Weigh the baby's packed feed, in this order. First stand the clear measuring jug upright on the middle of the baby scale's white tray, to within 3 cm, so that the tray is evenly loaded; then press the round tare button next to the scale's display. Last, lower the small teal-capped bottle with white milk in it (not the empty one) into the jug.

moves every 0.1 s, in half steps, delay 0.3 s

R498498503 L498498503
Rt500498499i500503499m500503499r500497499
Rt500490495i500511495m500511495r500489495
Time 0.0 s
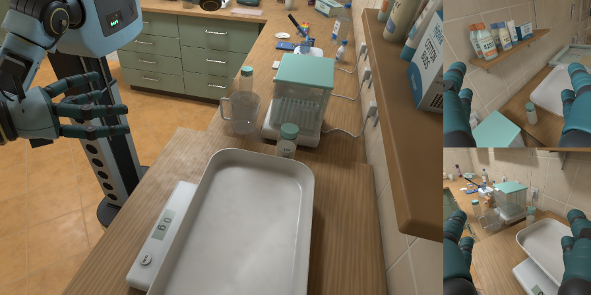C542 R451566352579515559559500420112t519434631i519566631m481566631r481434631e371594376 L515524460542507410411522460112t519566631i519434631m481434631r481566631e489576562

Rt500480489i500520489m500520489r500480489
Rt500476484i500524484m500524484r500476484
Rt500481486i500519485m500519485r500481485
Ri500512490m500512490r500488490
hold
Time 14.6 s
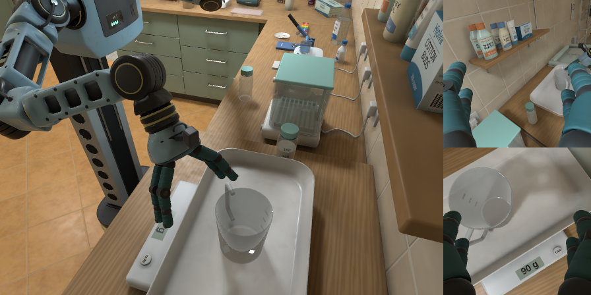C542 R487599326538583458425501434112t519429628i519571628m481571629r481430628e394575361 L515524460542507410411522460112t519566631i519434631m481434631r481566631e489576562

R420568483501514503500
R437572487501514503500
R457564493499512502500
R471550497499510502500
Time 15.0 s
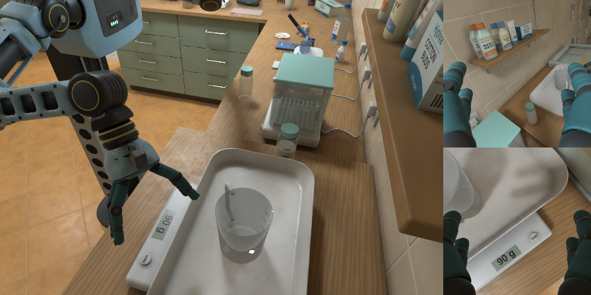C542 R469605321533583456420501440112t519429628i519571628m481571629r481430628e377573363 L515524460542507410411522460112t519566631i519434631m481434631r481566631e489576562

R483530501
hold
hold
hold
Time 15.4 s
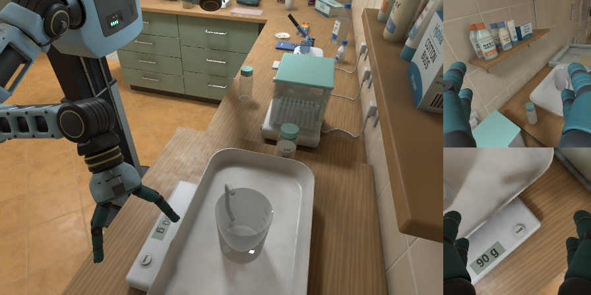C542 R460617319530584454416501446112t519429628i519571628m481571629r481430628e372581368 L515524460542507410411522460112t519566631i519434631m481434631r481566631e489576562

hold
Rt500504502i500497501m500498501r500502501
Rt500527510i500487506m500490505r500511506
Rt500555511i500467511m500465511r500539512
Rt500576500i500448511m500448511r500552510
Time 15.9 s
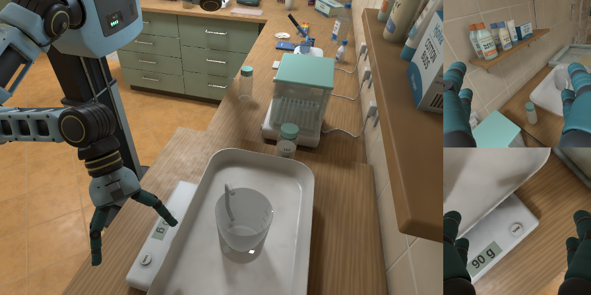C542 R459619319529584454415500447112t519429629i519571628m481571629r481430628e371582368 L515524460542507410411522460112t519566631i519434631m481434631r481566631e489576562

Rt500583477i500454506m500452506r500546505
Rt500554478i500471502m500469501r500526501
Rt500526485i500488500m500487499r500511500
Rt499515490i500485499m500492499r500508499
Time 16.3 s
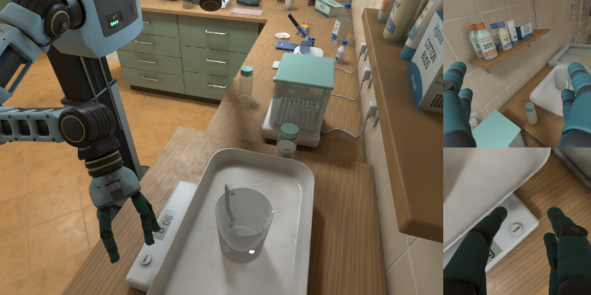C542 R459619319529584454415500447025t519494638i519535640m481535641r481467640e371582368 L515524460542507410411522460112t519566631i519434631m481434631r481566631e489576562

Rt497505496i500481495m500495496r500509495
Rt490493501i500481485m500496485r500504485
Rt486484502i500483471m500500472r500500472
Rt486482501i500484468m500503469r500497472
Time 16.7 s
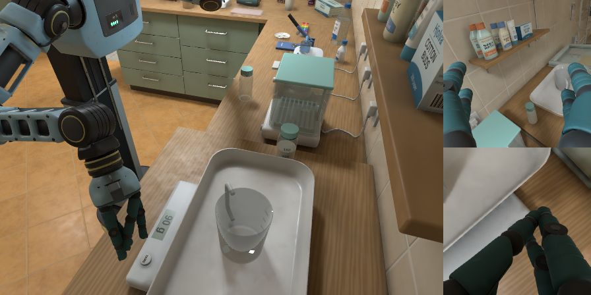C542 R459619319529584454415500447000t519521628i519532641m481513640r481487640e371582368 L515524460542507410411522460112t519566631i519434631m481434631r481566631e489576562

Rt493488501i500493475r500496481
Rt496492501i500499487m500502491
Rt498499500m500502497r500496497
Ri500500497m500501498r500498497
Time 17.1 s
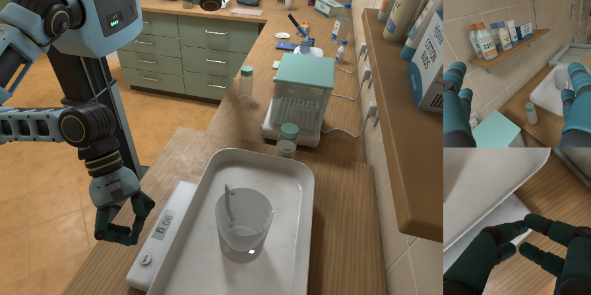C542 R459619319529584454415500447000t504504631i519513615m481511613r481490614e371582368 L515524460542507410411522460112t519566631i519434631m481434631r481566631e489576562

R498510503t499501500r500499496
R499532504t499500500
R499556504t499499501
R499570504i500499499
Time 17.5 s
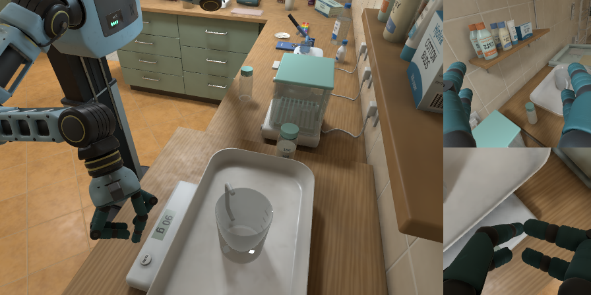C542 R459619319529584454415500447000t502501631i519514607m481513607r481487608e371582368 L515524460542507410411522460112t519566631i519434631m481434631r481566631e489576562

R499568504
R499556504
R498538503
R498520503
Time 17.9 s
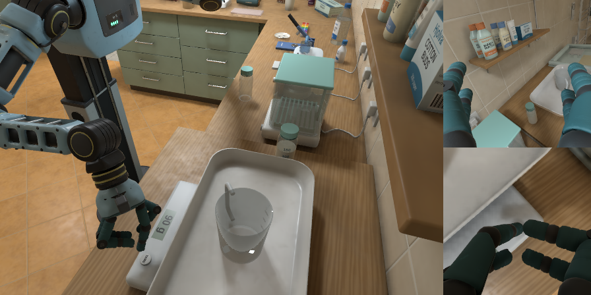C542 R460629319528584454415500447000t501500632i519513606m481513606r481487605e371584369 L515524460542507410411522460112t519566631i519434631m481434631r481566631e489576562

hold
hold
hold
R499498502
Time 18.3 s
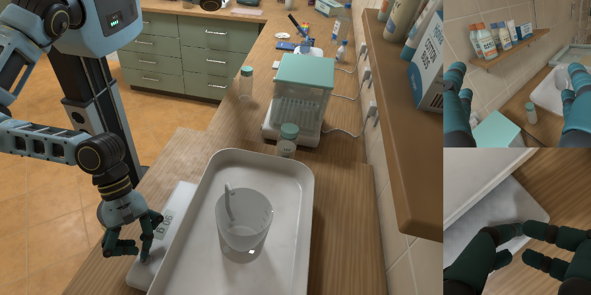C542 R460636319529584454415500447000t501500632i519513605m481513606r481487605e371586370 L515524460542507410411522460112t519566631i519434631m481434631r481566631e489576562

R499504502
R499508502
R498510503
R498510503
R498512503
R499512502
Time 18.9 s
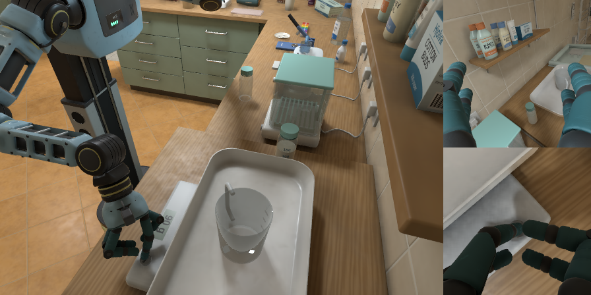C542 R460637319529584454415500447000t501500632i519513605m481513606r481487605e372586370 L515524460542507410411522460112t519566631i519434631m481434631r481566631e489576562

R499498502
R497498501
hold
hold
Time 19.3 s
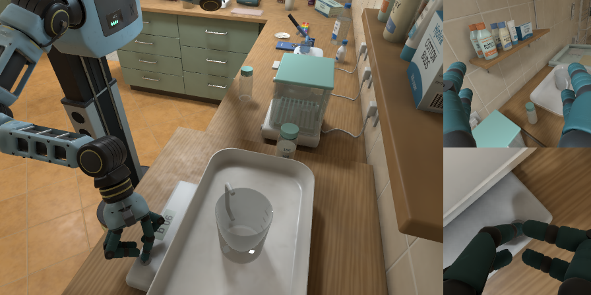C542 R460638320529584453415500447000t501501632i519513605m481513606r481487605e372586370 L515524461542507410411522460112t519566631i519434631m481434631r481566631e489576562

hold
hold
R499482502
R499462502
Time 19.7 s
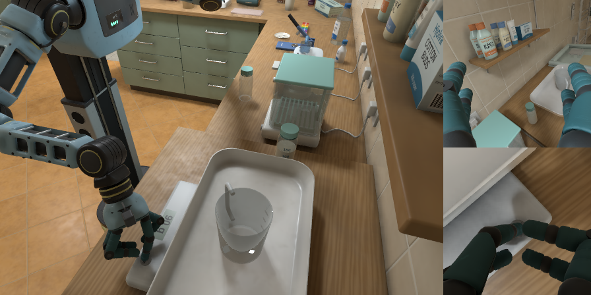C542 R460638319529584454415500447000t501501632i519513605m481513606r481487605e372586370 L515524460542507410411522460112t519566631i519434631m481434631r481566631e489576562

R498436503
R498418503
R498420503
R499434502
R499460502
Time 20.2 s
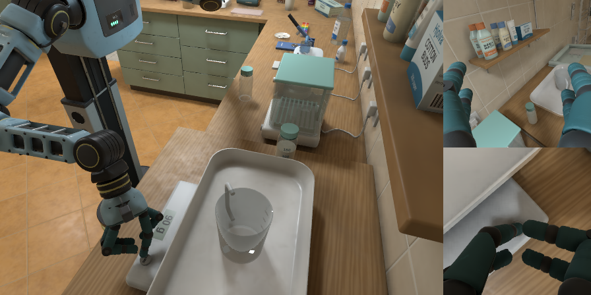C542 R460632319529584454415500447000t501500632i519513605m481513606r481487605e371584369 L515524460542507410411522460112t519566631i519434631m481434631r481566631e489576562

hold
hold
hold
hold
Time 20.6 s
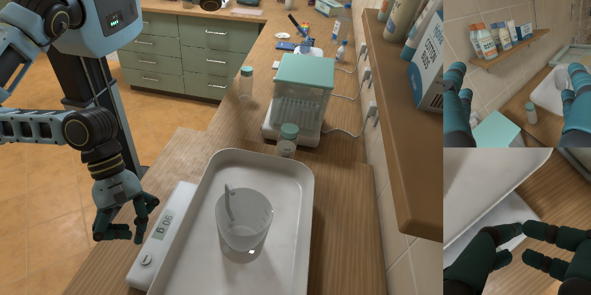C542 R460621320529584454415500447000t501500632i519513605m481513606r481487605e371581368 L515524460542507410411522460112t519566631i519434631m481434631r481566631e489576562

Rt501497501i500502503m500502503r500499503
Rt505481505i500512515m500512515r500489515
Rt511458505i500532525m500532525r500469525
Rt514445499i500543522m500543522r500457522
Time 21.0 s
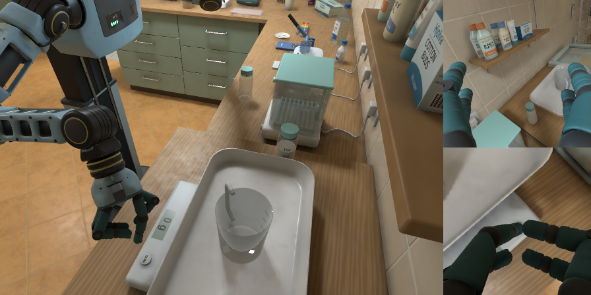C542 R460620319529584454415500447000t501500632i519513605m481513606r481487605e371581368 L515524460542507410411522460112t519566631i519434631m481434631r481566631e489576562

Rt510456495i500538512m500538512r500462512
Rt506472493
Rt504488496i500514500m500514499r500485500
hold
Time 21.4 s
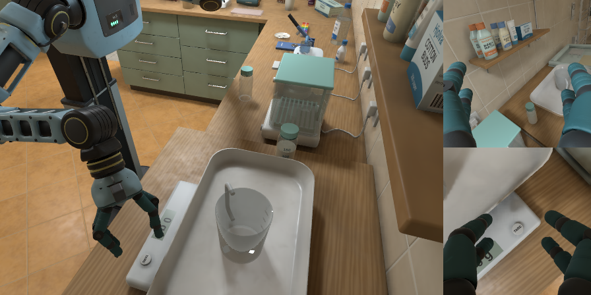C542 R460620319529584454415500447077t513453637i519546631m481546631r481454631e371581368 L515524460542507410411522460112t519566631i519434631m481434631r481566631e489576562

hold
R512486515500496500500t501511500i500489500m500488500r500511500
R526472529500492500500i500489500m500488500
R547454548500484500500t500510499i500490499m500489499r500510499
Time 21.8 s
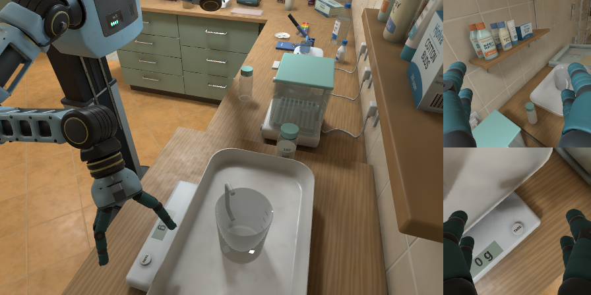C542 R460620319529584454415500447112t518435631i519564631m481564631r481435632e371581368 L515524460542507410411522460112t519566631i519434631m481434631r481566631e489576562

R562446562502480501500t500510499i500491499m500490499r500509499e537462474
R574440573502476501500t500504500i500497500m500496500r500508500e549454470
R576442577502474501500t500505500i500496500m500495500r500504500e555462474
R578448578502474501500t500501500i500499500m500498500r500499500e566490484
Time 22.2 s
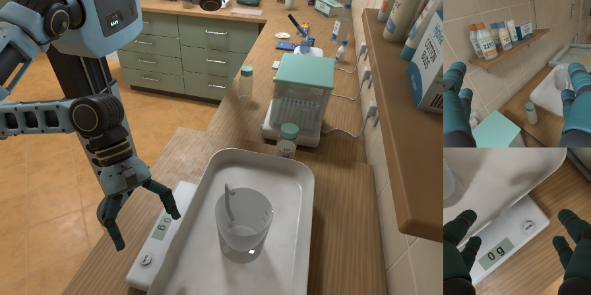C542 R464616323531584455417500444093t519446631i519555632m481554631r481445632e373578366 L515524460542507410411522460112t519566631i519434631m481434631r481566631e489576562

R580454579503474499500t500505500i500493500m500492500r500505500e579524497
R586460583503474499500t500501500i500497500m500499500r500502500e591544507
R590464586501474498500t500505500i500493500m500492500r500508500e600546516
R591472587500474500500t500499500i500500499m500502500r500500499e603540522
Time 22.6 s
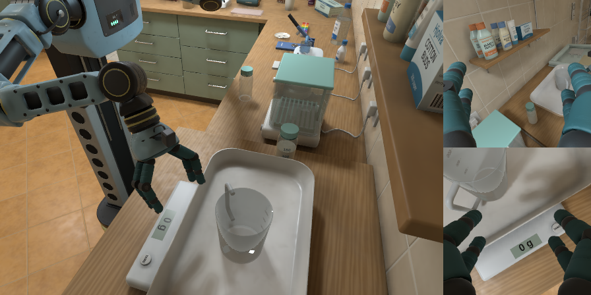C542 R480606338536585461428499431082t519452631i519550631m481548631r481450632e383572361 L515524460543507410411522460112t519566631i519434631m481434631r481566631e489576562

R590478588500474500500i500501500e601532526
R590486588501474498500e597524531
R590492588501474498500r500499500
R589496587501474498500
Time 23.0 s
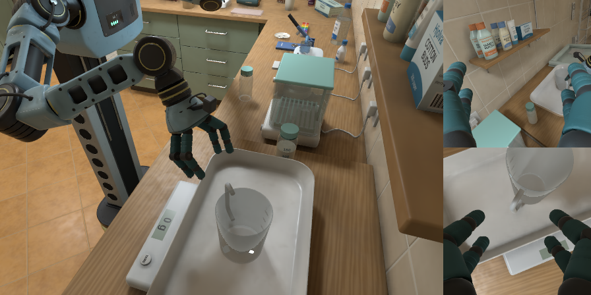C542 R496600353541585468439499420074t519455631i519545631m481544631r481455631e400580363 L515524460543507410411522460112t519566631i519434631m481434631r481566631e489576562

R589500587500474500500
R587500586501474498500
R587500586501474498500
R588500585501474498500
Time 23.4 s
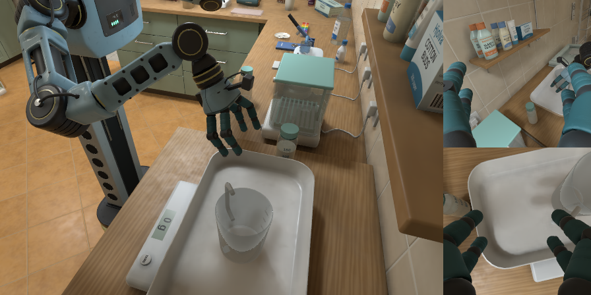C542 R513599369545586475453499412078t519453631i519547631m481547631r481453631e417583369 L515524460543507410411522460112t519566631i519434631m481434631r481566631e489576562

R586500583501474498500e578492559
R580500579503478499500
R569500570501480498500
R554500552501484498500
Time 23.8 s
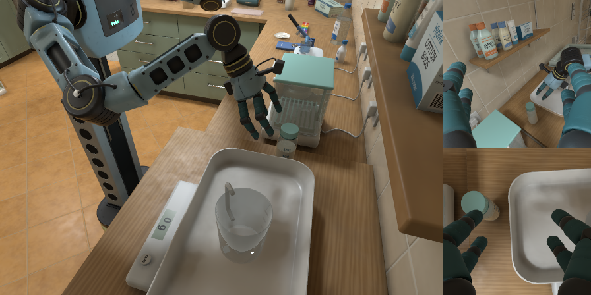C542 R529599384548586483468499405078t519453631i519547631m481547631r481453631e432582377 L515524461543507410411522460112t519566631i519434631m481434631r481566631e489576562

R538502537501488498500
R520502520
hold
hold
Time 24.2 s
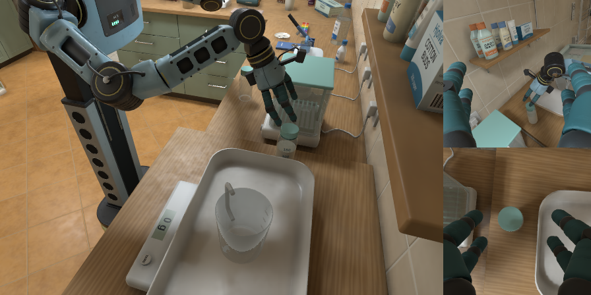C542 R542599396549586489479500402078t519453631i519547631m481547631r481453631e443579387 L515524461543507410411522460112t519566631i519434631m481434631r481566631e489576562

hold
hold
hold
R497498498
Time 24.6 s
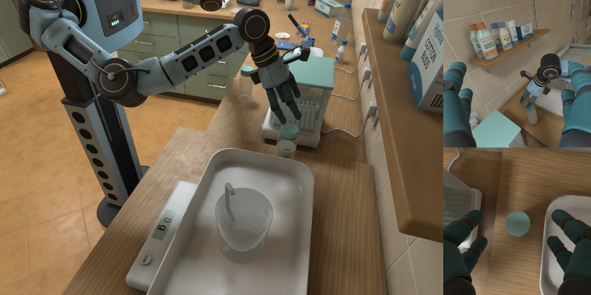C542 R544599398550586491481500402078t519453631i519547631m481547631r481453631e445578389 L515524461542507410411522460112t519566631i519434631m481434631r481566631e489576562

R497500498
hold
hold
R496498499
hold
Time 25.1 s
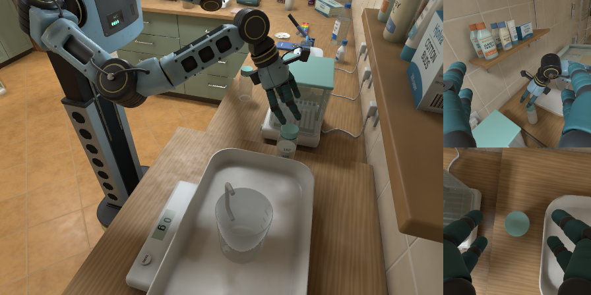C542 R543600398550586491481500402078t519453631i519547631m481547631r481453631e445578389 L515524461542507410411522460112t519566631i519434631m481434631r481566631e489576562

hold
R503516499t500511500i500489500m500489500r500511500
R506536499t500504500i500494500m500494500r500507500
R509556501t500503500i500497500m500496500r500504500
R507566500498498499500t500504500i500496500m500495500r500505500
R504566501i500496500r500504500
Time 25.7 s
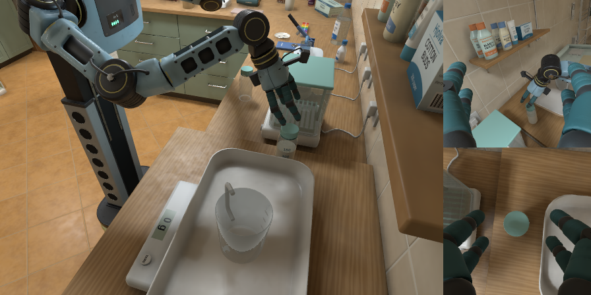C542 R543600397550586491481500402074t519455631i519546631m481545631r481455631e445579389 L515524461542507410411522460112t519566631i519434631m481434631r481566631e489576562

R501558498
R500544500500500500500t500503500i500495500m500494500r500506500
R498532499t500509499i500486498m500485498r500515498
R497518501t500501500i500499500m500501500r500499500
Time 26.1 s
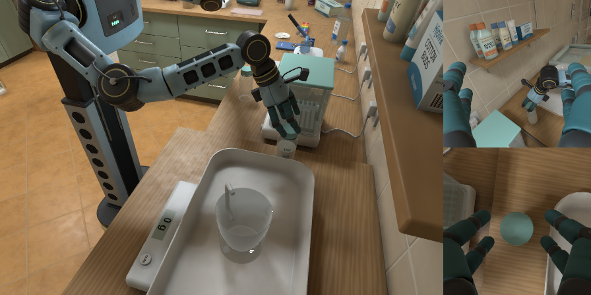C542 R546613397550586491482500402060t519463631i519539631m481537631r481463631e444582390 L515524461542507410411522460112t519566631i519434631m481434631r481566631e489576562

R497508501t500498500i500502500m500504500r500496500
hold
hold
hold
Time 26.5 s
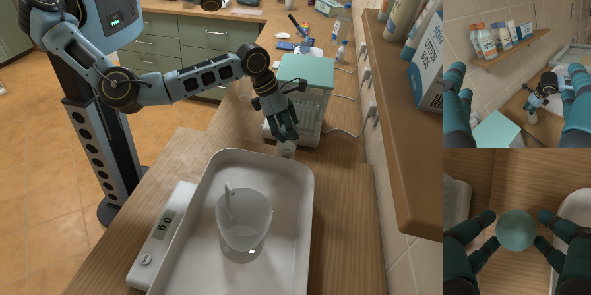C542 R546618397550586490482500402048t519467631i519532631m481531631r481469631e443584391 L515524461542507410411522460112t519566631i519434631m481434631r481566631e489576562

Rt500506500i500494500m500494500r500506500
Rt500512500i500488500m500488500r500512500
Rt500512500i500488500m500488500r500512500
Rt500512500i500488500m500488500r500512500
Rt500502499i500497499m500498499r500502499
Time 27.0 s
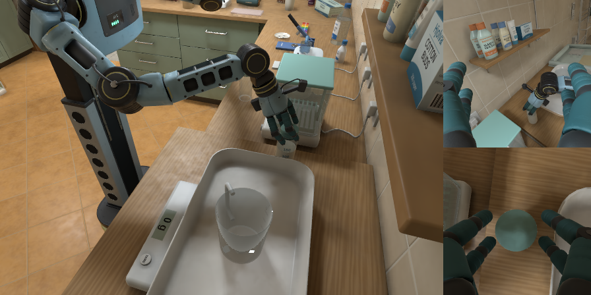C542 R546619397550586490482500402053t519465631i519535631m481535631r481465631e443584391 L515524461542507410411522460112t519566631i519434631m481434631r481566631e489576562

Rt500506497i500489496m500490497r500509497
Rt500512496i500480493m500481494r500517494
Rt500512496m500481494r500518494
R497492501t500509498i500485496m500486496r500514496
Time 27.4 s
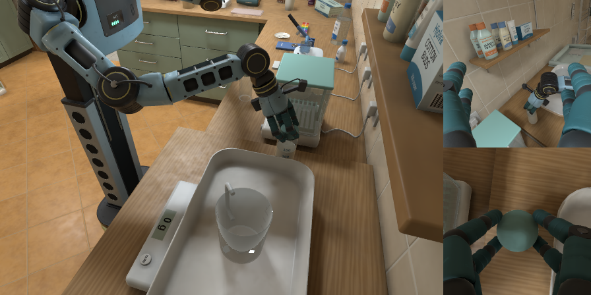C542 R546619397550586490482500402034t519476632i519526632m481525632r481475631e443584391 L515524461542507410411522460112t519566631i519434631m481434631r481566631e489576562

R496472502500504500500i500486496
R497444501500508500500e513484506
R495410497500514500500
R489386491498520499500t499511497i500484495m500484495r500516495
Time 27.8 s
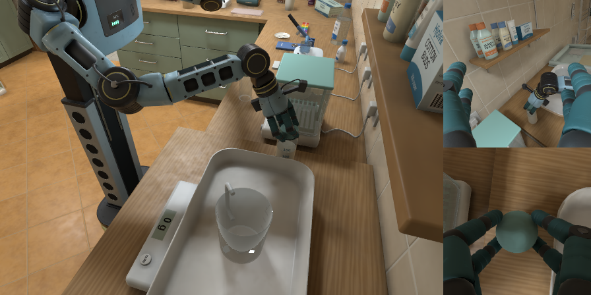C542 R546619397550586491482500402031t519476630i519524631m481524631r481476630e443584391 L515524461542507410411522460112t519566631i519434631m481434631r481566631e489576562

R482378473498522499500t499512497i500481494m500482494r500519494
R470382454500524500500t499514496i500479493m500479493r500521493
R458398429500524500500e490450460
R449414411500524500500t500513496
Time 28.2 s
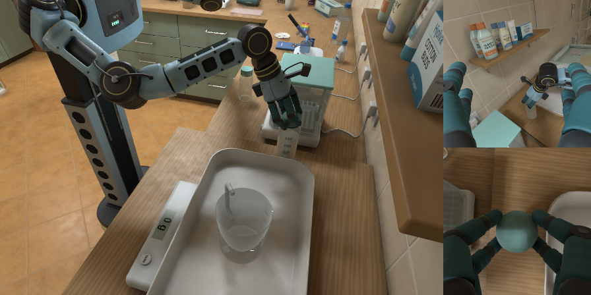C542 R545605396549586487474500403031t519476630i519524631m481524631r481476630e446580390 L515524461542507410411522460112t519566631i519434631m481434631r481566631e489576562

R441432396500524500500
R437442392500524500500
R437446389500524500500
R437448389500524500500
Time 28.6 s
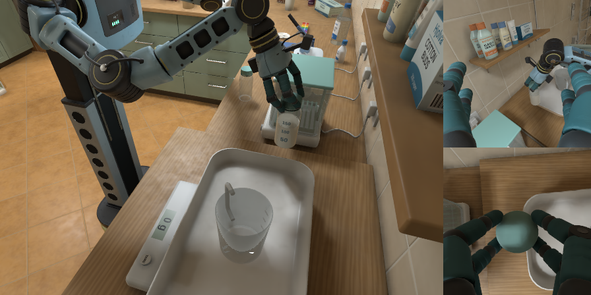C542 R539587385547586479461500408030t519477630i519523631m481524631r481476630e444571384 L515524461542507410411522460112t519566631i519434631m481434631r481566631e489576562

R436450390500524500500
R436454390500524500500
R435462388498520499500
R435474388499516502500
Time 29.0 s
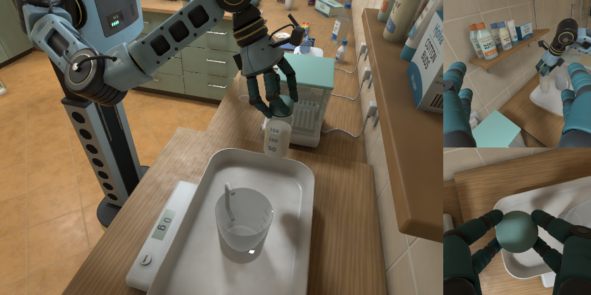C542 R529577365544586473448500415030t519477630i519523631m481524631r481476630e437567375 L515524460542507410411522460112t519566631i519434631m481434631r481566631e489576562

R438488394499510502500
R445498406
R456504425
R468506447498502499500
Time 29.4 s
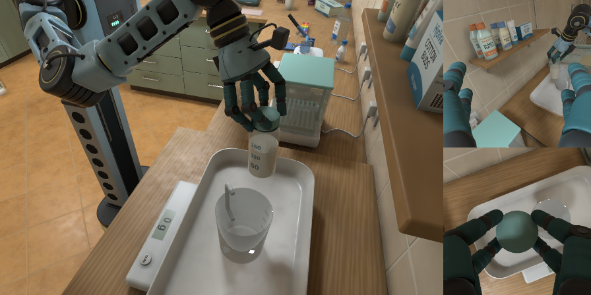C542 R519571347541586468438501421030t519477630i519523631m481524631r481476630e430563369 L515524460542507410411522460112t519566631i519434631m481434631r481566631e489576562

R480504472
R489500491
hold
hold
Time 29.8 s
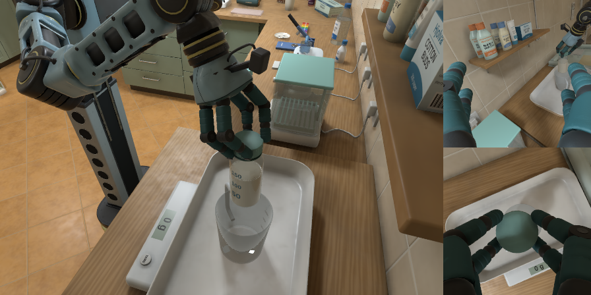C542 R509571330539586467436500424030t519477630i519523631m481524631r481476630e423562365 L515524460542507410411522460112t519566631i519434631m481434631r481566631e489576562

hold
hold
hold
R498496506
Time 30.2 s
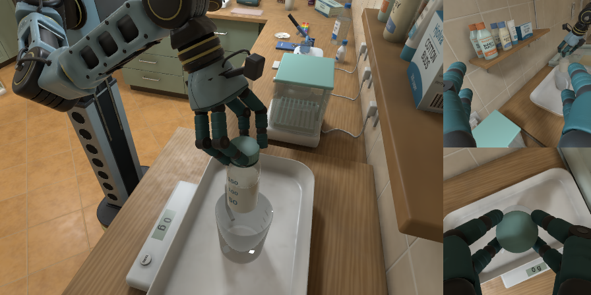C542 R508572328539586467435500424030t519477630i519523631m481524631r481476630e422562364 L515524460542507410411522460112t519566631i519434631m481434631r481566631e489576562

hold
R498496506
R498496506
hold
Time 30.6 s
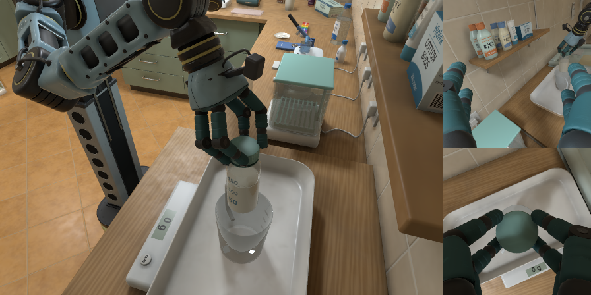C542 R508572328539586467435500424030t519477630i519523631m481524631r481476630e422562365 L515524460542507410411522460112t519566631i519434631m481434631r481566631e489576562

hold
hold
R499516502
R500538500502500501500i501479492m501479492r501521493
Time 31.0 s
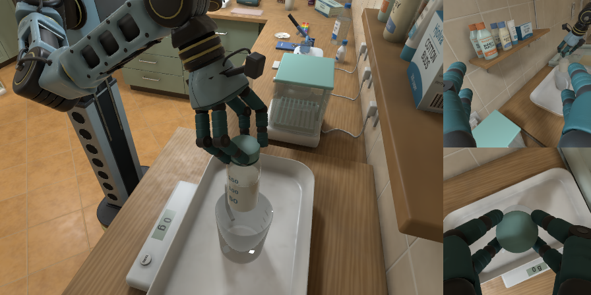C542 R508572328539586467435500424030t519477630i519523631m481524631r481476630e422562365 L515524460542507410411522460112t519566631i519434631m481434631r481566631e489576562

R498558499502500504500
R499568497502500504500
R501572498502500504500
R501574498503500502500
